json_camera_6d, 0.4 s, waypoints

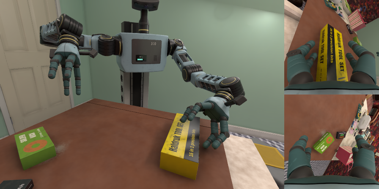R -229 -32 417, 13 94 -32, 21 -34 -92, 112, tips 19 -66 131, 19 66 131, -19 66 131, -19 -66 131. L 164 105 392, -70 57 -43, -65 -75 8, 81, tips 19 48 131, 19 -49 131, -19 -49 131, -19 49 131. Camera 282, 2 -95 -31
{"right": {"position": [-0.229, -0.032, 0.417], "rotation": [0.968, -0.053, 0.244, 0.213, -0.337, -0.917], "gripper": 0.112, "thumb": [0.019, -0.066, 0.131], "index": [0.019, 0.066, 0.131], "middle": [-0.019, 0.066, 0.131], "ring": [-0.019, -0.066, 0.131]}, "left": {"position": [0.164, 0.105, 0.392], "rotation": [0.278, -0.338, -0.899, -0.654, -0.752, 0.081], "gripper": 0.081, "thumb": [0.019, 0.048, 0.131], "index": [0.019, -0.049, 0.131], "middle": [-0.019, -0.049, 0.131], "ring": [-0.019, 0.049, 0.131]}}

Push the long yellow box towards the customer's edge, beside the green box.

{"right": {"position": [-0.229, -0.031, 0.418], "rotation": [0.968, -0.052, 0.244, 0.213, -0.337, -0.917], "gripper": 0.112, "thumb": [0.019, -0.066, 0.131], "index": [0.019, 0.066, 0.131], "middle": [-0.019, 0.066, 0.131], "ring": [-0.019, -0.066, 0.131]}, "left": {"position": [0.110, 0.101, 0.414], "rotation": [0.281, -0.344, -0.896, -0.663, -0.744, 0.079], "gripper": 0.081, "thumb": [0.019, 0.049, 0.131], "index": [0.019, -0.049, 0.131], "middle": [-0.019, -0.049, 0.131], "ring": [-0.019, 0.049, 0.131]}}
